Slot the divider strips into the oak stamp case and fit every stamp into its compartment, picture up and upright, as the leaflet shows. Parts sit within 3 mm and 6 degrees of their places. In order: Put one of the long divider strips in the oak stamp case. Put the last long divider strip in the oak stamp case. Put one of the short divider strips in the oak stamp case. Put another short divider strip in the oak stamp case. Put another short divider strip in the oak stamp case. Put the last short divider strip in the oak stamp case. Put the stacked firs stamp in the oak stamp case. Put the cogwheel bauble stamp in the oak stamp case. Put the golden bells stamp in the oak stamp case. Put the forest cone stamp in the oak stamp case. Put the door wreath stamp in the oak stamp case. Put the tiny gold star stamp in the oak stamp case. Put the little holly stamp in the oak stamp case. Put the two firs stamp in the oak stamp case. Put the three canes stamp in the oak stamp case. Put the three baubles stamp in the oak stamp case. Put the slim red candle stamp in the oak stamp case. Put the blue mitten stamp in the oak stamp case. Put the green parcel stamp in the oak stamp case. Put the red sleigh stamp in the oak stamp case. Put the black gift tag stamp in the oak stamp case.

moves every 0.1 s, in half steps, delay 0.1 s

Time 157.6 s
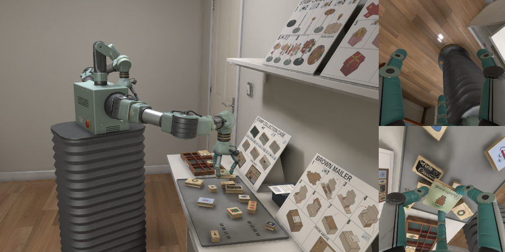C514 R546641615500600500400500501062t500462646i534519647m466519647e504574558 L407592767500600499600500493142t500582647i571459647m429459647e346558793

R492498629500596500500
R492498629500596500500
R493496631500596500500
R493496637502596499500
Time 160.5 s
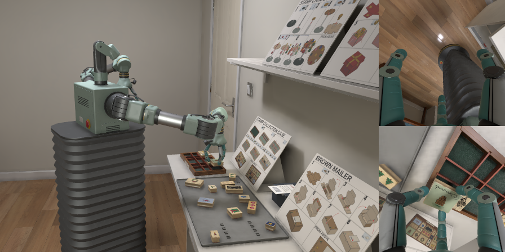C514 R544650673500600500472500596062t500462646i535520646m466520647e524588605 L407592767500600499600500493142t500582647i571459647m429459647e346558793

R499510498502500499500
R499512498
R499512498
R499512496
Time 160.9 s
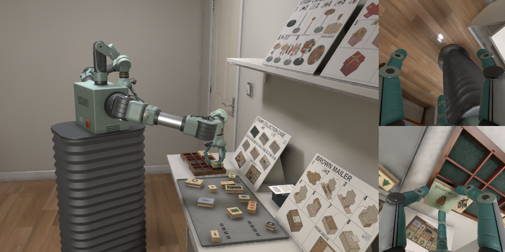C514 R544652673500600501473499596062t500462646i535520646m466520647e524590604 L407592767500600499600500493142t500582647i571459647m429459647e346558793

R499510498
R497510499
R497508499t500502499i491498498m510498498
R497510499
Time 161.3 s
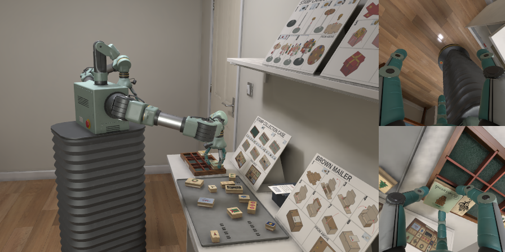C514 R544654672500600501473499596062t500462646i535520646m466520647e523591604 L407592767500600499600500493142t500582647i571459647m429459647e346558793

R499508498
R499508498
Rt500502500
hold
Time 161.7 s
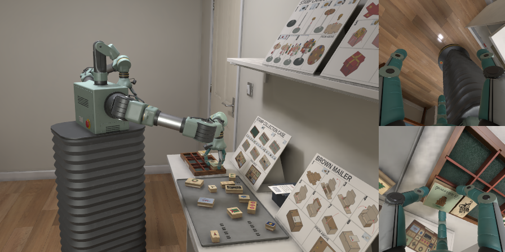C514 R544655673500600501473499596062t500463646i535520646m467520646e523592604 L407592767500600499600500493142t500582647i571459647m429459647e346558793

hold
Ri491498499m508497499
R499500498t500501500i496499500m504499500
Rt500499500i501500500m499500500
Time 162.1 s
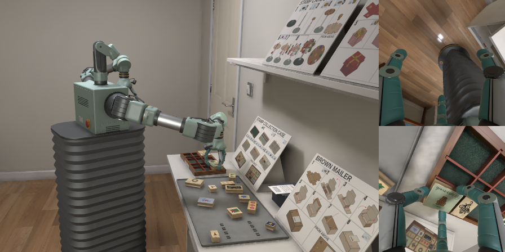C514 R544656673500600501473499596063t500463646i535521646m467520646e523592605 L407592767500600499600500493142t500582647i571459647m429459647e346558793

R499498498t500498500i501501500m499501500
R499494498t500497500i502501500m497502500
R499492498t500496500i503502500m497502500
R497490499t500493500i506503500m494503500
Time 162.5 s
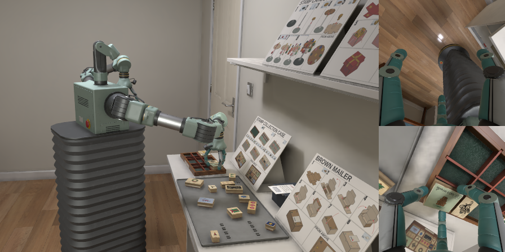C514 R544656672500600501473499596066t500461646i537521647m465521647e523592604 L407592767500600499600500493142t500582647i571459647m429459647e346558793

Ri504502500
Rt500496501i502501500
hold
R499498498t500499500m499500500
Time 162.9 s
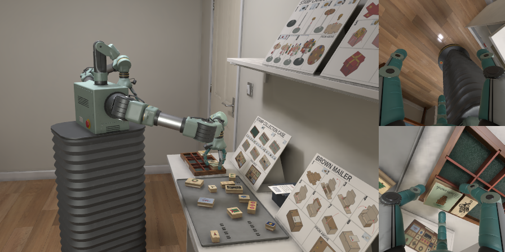C514 R544655672500600501473499596079t500453647i541524647m459524647e523591604 L407592767500600499600500493142t500582647i571459647m429459647e346558793

hold
R499490498
R497478499
R497468499500494500500
R499468498502480499500
R499476496502466499500
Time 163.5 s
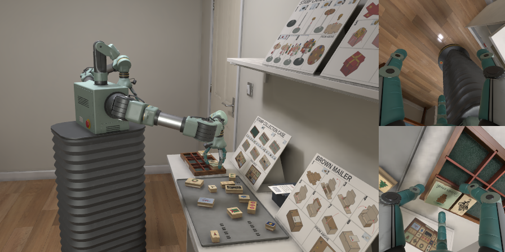C514 R544653672500600501472499596079t500453646i541524647m459524647e523590604 L407592767500600499600500493142t500582647i571459647m429459647e346558793

R499484496503458497500
R497490497503454497500
R497492497503452497500
R497494497501452497500
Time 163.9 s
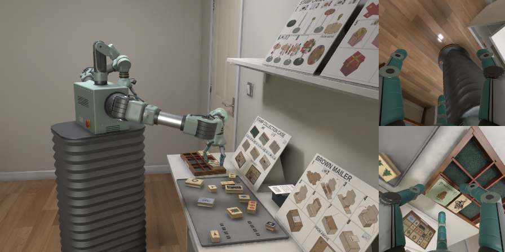C514 R544650672501600503454498589079t500453646i541524647m459524647e524588603 L407592767500600499600500493142t500582647i571459647m429459647e346558793

R499496496501452497500
R497496499503452497500
R497496497503452497500
R497496497503454495500
